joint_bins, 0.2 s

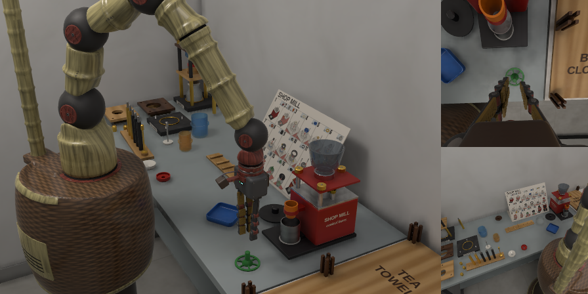R joints 70 12 39 97 0 32 -51, 201 -475 110, 0 1 -100, -34 -94 -1, 26. Torso joints 260. Camera -686 -1222 907, 65 62 -43, 69 -73 -2

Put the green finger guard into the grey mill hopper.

129 132 131 127 128 121 127 51 128
